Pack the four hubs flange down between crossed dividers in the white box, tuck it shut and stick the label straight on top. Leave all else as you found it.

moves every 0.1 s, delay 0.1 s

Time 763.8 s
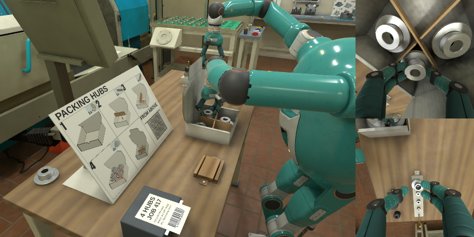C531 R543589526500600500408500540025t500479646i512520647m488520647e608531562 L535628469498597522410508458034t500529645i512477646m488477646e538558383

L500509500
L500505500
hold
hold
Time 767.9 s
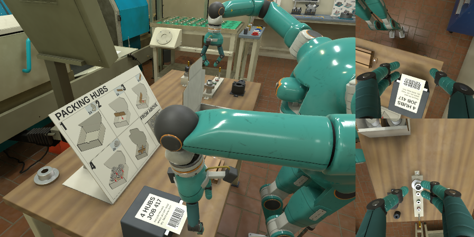C531 R543589526500600500408500540025t500479646i512520647m488520647e608531562 L514606321522597510486513402061t500540645i512462646m488461647e575544307

L499506438497487504500
L502508438498486505500
L506510438499484506500
L509512442499481508500
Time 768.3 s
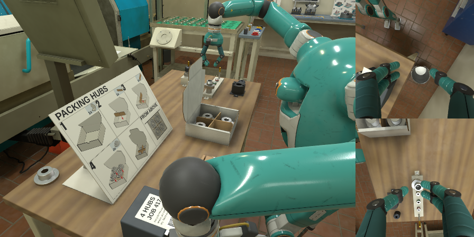C531 R543589526500600500408500540025t500479646i512520647m488520647e608531562 L515609293513598512507511401061t500540645i512462646m488461647e579546304

L509514455500480510500
L508515472501482511500
L505510486500489507500
hold
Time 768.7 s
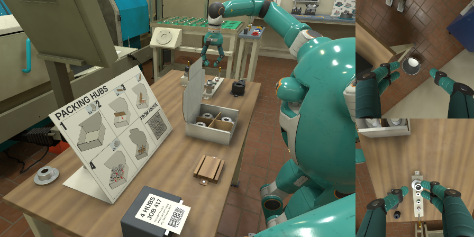C531 R543589526500600500408500540025t500479646i512520647m488520647e608531562 L518615279497599514530514406061t500540645i512462646m488461647e588546300

hold
L499500501500500500500
hold
B500502498
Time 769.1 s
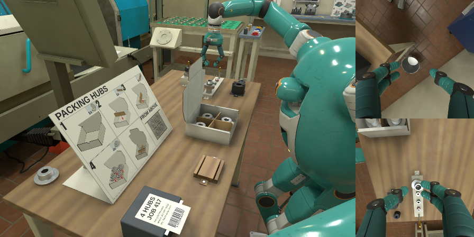C531 R543589526500600500408500540025t500479646i512520647m488520647e608531562 L518615279496599513530514406061t500540645i512462646m488461647e588546300

L500500500 B499505493
B498509488
B497512484
B497515479
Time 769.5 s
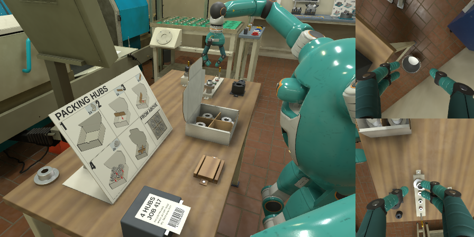C531 R546589525500600500410500543025t500479646i512520647m488520647e613531559 L513615279497599513527514405061t500540645i512462646m488461647e584546298

B497518474
B496521471
B495524467
B495528463
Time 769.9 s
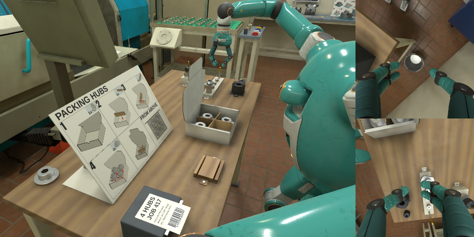C531 R556589524500600500414500551025t500479646i512520647m488520647e625531552 L500615282498599514519514403061t500540645i512462646m488461647e572546294

B495530460
B495531457
B494533454
B494535452
